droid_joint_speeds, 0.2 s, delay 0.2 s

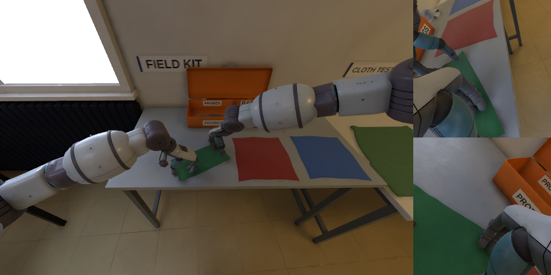R joints 118 33 -122 102 66 -44 54, 700 -58 849, -20 -10 -97, 87 45 -22, 49, tips 21 23 153, 30 93 155, 6 93 154. L joints 71 48 -64 117 64 -71 -3, 570 107 849, -10 20 -98, -42 88 22, 50, tips 21 -23 153, 30 -93 155, 5 -93 154. Torso joints 481. Base. Head 0 45. Camera 195 0 1447, 71 0 -71, 0 -100 0

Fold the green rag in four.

[-0.01, -0.04, 0.01, -0.12, 0.31, 0.14, -0.67, 0.56, 0.000, 0.000, 0.000, 0.000, 0.000, 0.000, 0.000, 0.000, 0.000, -0.07, -0.06, 0.00, 0.14, -0.30, -0.14, 0.58, 0.57, 0.000, 0.000, 0.000, 0.000, 0.000, 0.000, 0.000, 0.000, 0.000, 0.000, 0.000, 0.000, 0.00, 0.00, 0.00]
